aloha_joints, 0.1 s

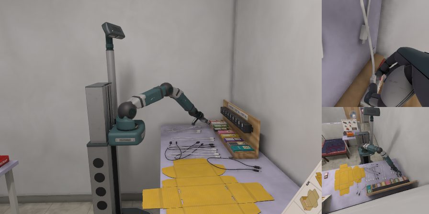R joints -43 67 64 -12 -70, 672 530 46, 82 -1 -57, -2 100 -5, 3, tips 18 34 107, 18 57 108, 7 45 63. Torso joints 590. Base. Camera 285 -1303 580, -2 98 -20, 100 1 -3
[-0.746, 1.169, 1.125, -0.213, -1.215, 0.03, 0.018, 0.034, 0.107, 0.018, 0.057, 0.108, 0.007, 0.045, 0.063, 0.590, 0.000, 0.000, 0.000]

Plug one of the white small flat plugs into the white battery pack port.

[-0.740, 1.190, 1.086, -0.195, -1.218, 0.00, 0.019, 0.043, 0.102, 0.020, 0.049, 0.103, 0.007, 0.045, 0.063, 0.590, 0.000, 0.000, 0.000]
